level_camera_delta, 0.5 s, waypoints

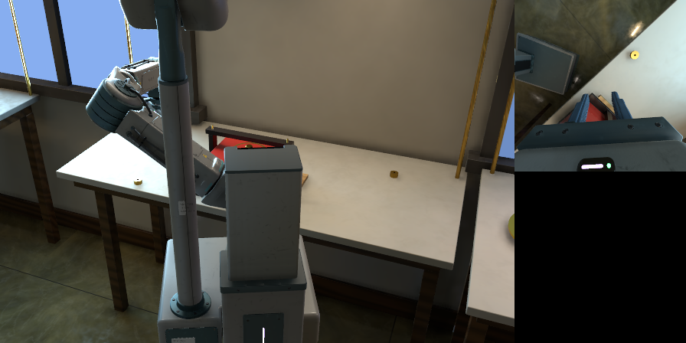R -268 756 1472, 0 100 0, -50 0 87, 42. Base. Camera 939, 0 50 87, 100 0 0

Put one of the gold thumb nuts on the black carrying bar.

R440550537501389501500 B500500500
